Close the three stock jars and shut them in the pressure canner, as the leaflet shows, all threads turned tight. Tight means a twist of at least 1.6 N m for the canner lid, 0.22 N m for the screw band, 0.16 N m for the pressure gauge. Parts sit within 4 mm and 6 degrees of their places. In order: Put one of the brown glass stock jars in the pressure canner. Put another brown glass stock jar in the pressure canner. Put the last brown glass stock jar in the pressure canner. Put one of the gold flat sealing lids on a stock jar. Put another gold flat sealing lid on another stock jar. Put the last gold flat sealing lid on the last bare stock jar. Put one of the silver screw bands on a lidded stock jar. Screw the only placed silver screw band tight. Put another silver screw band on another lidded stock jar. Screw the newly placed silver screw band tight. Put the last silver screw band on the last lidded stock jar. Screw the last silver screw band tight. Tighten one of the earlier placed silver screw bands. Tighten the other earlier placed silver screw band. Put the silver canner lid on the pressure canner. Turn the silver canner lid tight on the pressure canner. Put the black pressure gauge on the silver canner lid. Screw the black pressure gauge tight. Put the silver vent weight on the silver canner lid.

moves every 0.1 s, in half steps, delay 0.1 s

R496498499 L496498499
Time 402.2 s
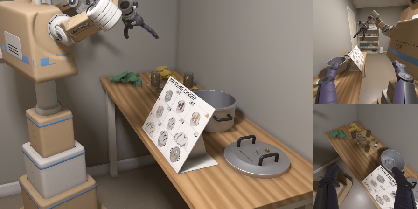C524 R483583631530574560593491464126t500426646i500574647e456543536 L415583724544513411411498455126t500575646i500426647e330585766

B502499497
B506497489
R501498498 B511494479
B517491469
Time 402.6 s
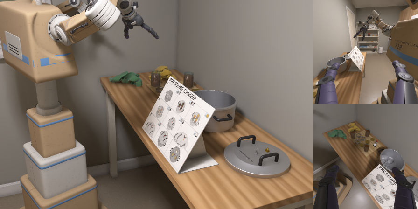C524 R485583627532574559592491461126t500426646i500574647e455543534 L420583723542513410409498458126t500575646i500426647e338585768

B523488459
B528484449
B532482441
L499496494 B536480435
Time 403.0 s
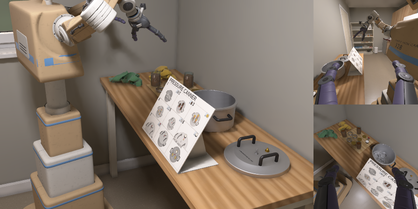C524 R496583612540574553585491448126t500426646i500574647e452543523 L445583716528513405404498472126t500575646i500426647e370585772

B538478430
B540476425
B542475421
B542475422
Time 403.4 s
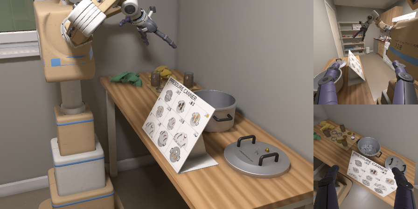C524 R507583585551574543571491430126t500426646i500574647e443543509 L481583698505513401400498494126t500575646i500426647e420585770

B542475423
B542475423
B539477426
B536479432
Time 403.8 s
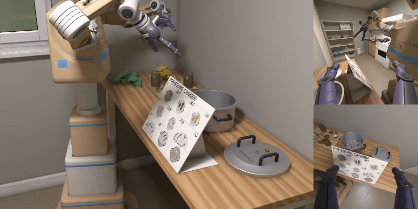C524 R511583556560574530553491416126t500426646i500574647e432544496 L512583671482513402402498517126t500575646i500426647e469585756

B533481438
B529484447
B525486455
B519489465
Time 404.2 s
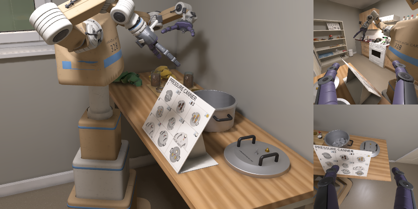C524 R510583534564574520538492408126t500426646i500574647e422544489 L530583648466513407406498534126t500575646i500426647e502585739

B514492474
B508496485
hold
hold
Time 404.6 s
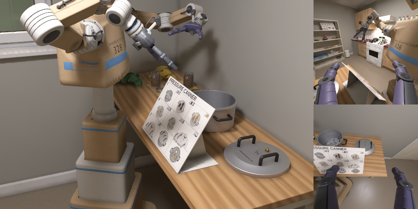C524 R509583528565574516533491406126t500426646i500574647e418544487 L535583640461513409408498539126t500575646i500426647e512585732

hold
hold
hold
hold
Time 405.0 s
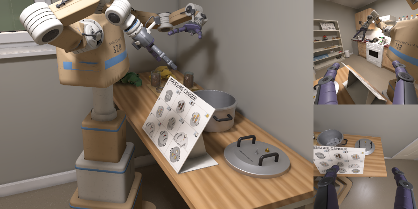C524 R509583528565574516534491406126t500426646i500574647e419543488 L535583640461513409408498539126t500575646i500426647e512585732

hold
hold
E503500
E520503
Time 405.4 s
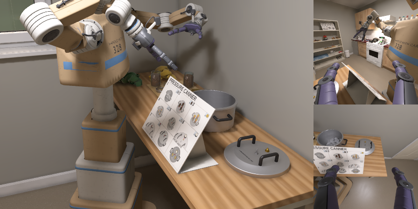C524 R508583528565574516533491406126t500426646i500574647e419543488 L535583641462513409408498539126t500575646i500426647e512585732

E548506
E581511
E610515
E632518
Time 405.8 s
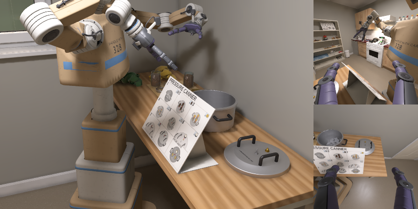C524 R509583528565574516533491406126t500426646i500574647e419543488 L535583640462513409408498539126t500575646i500426647e512585732

E644519
E645519
E633518
E609515
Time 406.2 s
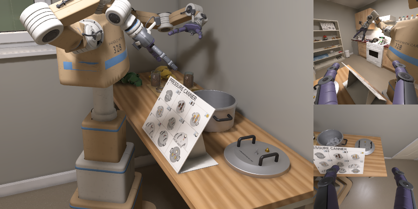C524 R509583528565574516533491406126t500426646i500574647e419543488 L535583641462513409408498539126t500575646i500426647e512585732

E577510
hold
hold
hold
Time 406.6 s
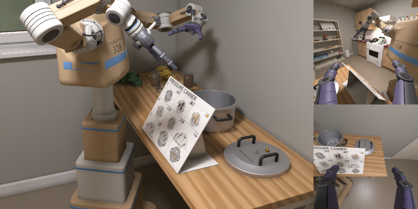C524 R509583528565574516533491406126t500426646i500574647e419543488 L535583641462513409408498539126t500575646i500426647e512585732

hold
hold
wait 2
L499520509497498490500t500491500i500510500
L502544518495494479500t500488500i500512500
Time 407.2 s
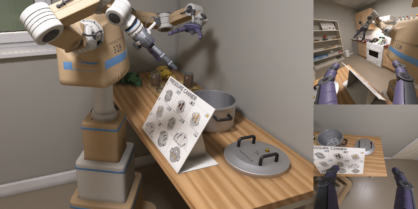C524 R509583528565574516533491406126t500426646i500574647e419543488 L535585641462513408408501538126t500573646i500428647e511586733

L505556535490490461500t500489500i500511500
L508556552489486443500t500492500i500511500
L511552561488482430500t500493500i500511500
L509544563491482425500t500494500i500511500
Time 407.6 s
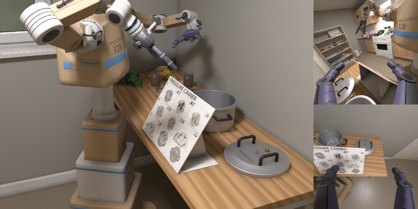C524 R509583528565574516534491406126t500426646i500574647e419543488 L538597651478517404412539527099t500559647i500443647e500590744

L511542564496484422500t500494500i500510500
L511536561501484425500t500494500i500504500
L511534561505486423500t500493500i500504500
L511532561511486422500t500502500i500504500
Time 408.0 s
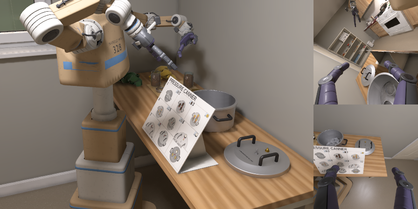C524 R509583528565574516534491406126t500426646i500574647e419543488 L541607664502523403446582518084t500552646i500451647e485587756

L511530561516488425500t500492500i500520498
L509528560519490428500t500498500i500501500
L509528560525490427500t500496500
L509526560529490427500
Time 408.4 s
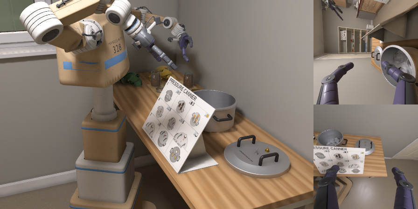C524 R509583528565574516534491406126t500426646i500574647e419543488 L545614678525529408497596529073t500548647i500458647e473577763

L509524557532492430500i500495500
L509526557537492430500
L509524557540494436500
L507522556545494439500
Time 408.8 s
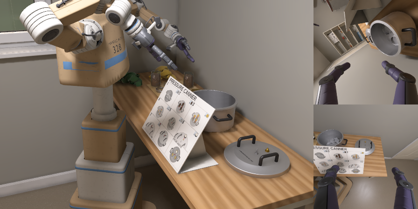C524 R508583528565574516534491406126t500426646i500574647e419543488 L548620691546534418540574554078t500548647i500453647e467566765

L507524556549496441500
L506524558553496442500
L507524559558498445500e487484501
L506524558562498451500
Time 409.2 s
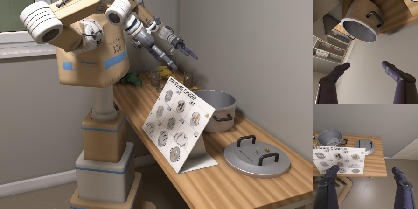C524 R509583528565574516534491406126t500426646i500574647e419543488 L550626705565540435561524575078t500548647i500453647e464560765

L505524555563500456500
L505524555566500461500
L507524556570502466500
L505522555571504469500
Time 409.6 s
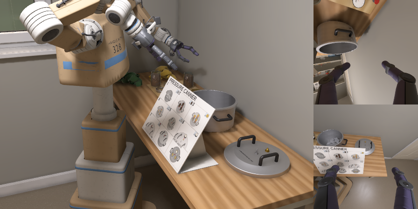C524 R509583528565574516534491406126t500426646i500574647e419543488 L553632718577545455561467572078t500548647i500453647e464559765

L504524557574504474500
L505524555575504480500
L505524555576506485500
L504526557579508489500
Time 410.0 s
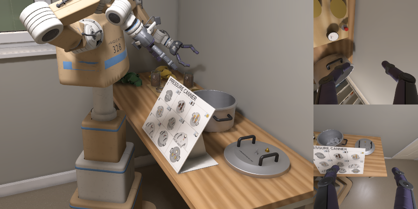C524 R509583528565574516534491406126t500426646i500574647e419543488 L555638731584550479554425538078t500548647i500453647e464560765

L504524554577510495500
L504524554576510500500
L502526556579510506500
L502526556577512513500
